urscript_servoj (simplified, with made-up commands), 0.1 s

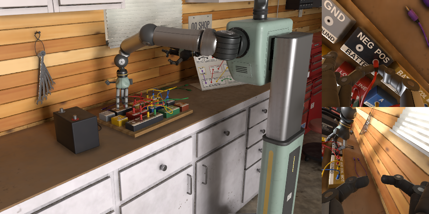R joints 61 49 -66 91 -18 16 122, 709 -78 270, 50 85 -17, 76 -33 56, 20, tips 0 -20 129, 23 102 129, 0 18 131, -23 96 134. L joints 99 23 -129 53 -65 28 -105, 677 306 87, -1 -1 -100, 67 -74 0, 5, tips 0 14 143, 23 -81 144, 0 -9 144, -23 -81 144. Torso joints 834. Base. Camera -686 1364 658, 67 -66 -33, -71 -71 -2
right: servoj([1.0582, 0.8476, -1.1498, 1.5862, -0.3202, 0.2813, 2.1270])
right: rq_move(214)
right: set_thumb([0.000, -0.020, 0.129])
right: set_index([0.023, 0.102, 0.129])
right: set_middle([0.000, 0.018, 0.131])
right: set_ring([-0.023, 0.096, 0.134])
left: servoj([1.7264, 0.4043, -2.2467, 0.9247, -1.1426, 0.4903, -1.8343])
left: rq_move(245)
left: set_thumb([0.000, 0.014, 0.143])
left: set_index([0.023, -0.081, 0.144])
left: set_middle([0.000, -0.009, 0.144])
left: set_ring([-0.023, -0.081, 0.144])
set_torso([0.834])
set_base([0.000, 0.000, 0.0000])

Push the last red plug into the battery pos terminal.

right: servoj([1.0596, 0.8469, -1.1496, 1.5854, -0.3212, 0.2813, 2.1277])
right: set_ring([-0.023, 0.101, 0.131])
left: servoj([1.7248, 0.4033, -2.2476, 0.9249, -1.1426, 0.4911, -1.8344])
left: rq_move(255)
left: set_thumb([0.000, 0.013, 0.143])
left: set_middle([0.000, -0.008, 0.144])
left: set_ring([-0.023, -0.080, 0.144])
set_base([0.000, 0.000, -0.0006])
